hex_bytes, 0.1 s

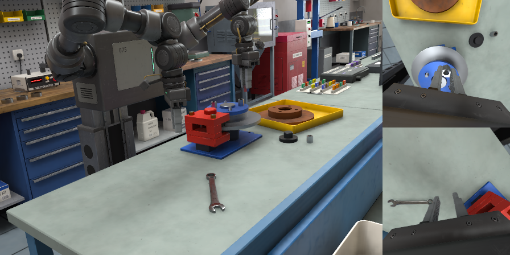R -65 318 1087, 0 100 0, -22 0 98, 32. L 183 260 1371, 1 100 -1, 45 -1 -90, 18. Base. Camera 459, -2 29 96, 100 7 0

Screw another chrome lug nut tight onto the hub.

800800800800800800B5676D7327E880A7F85E9E82800800800
